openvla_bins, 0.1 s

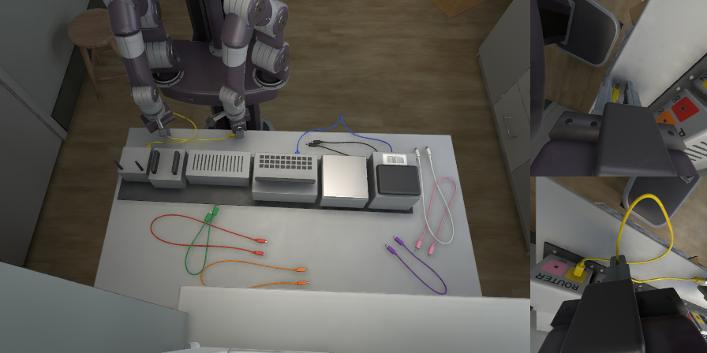R -349 -153 1262, 2 42 91, 81 -55 23, 3. L -95 -161 1297, 2 40 92, 28 88 -39, 24. Base. Camera 1139, -2 -41 -91

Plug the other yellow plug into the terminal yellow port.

128 128 128 128 128 128 0 128 128 129 128 128 128 66 128 128 128
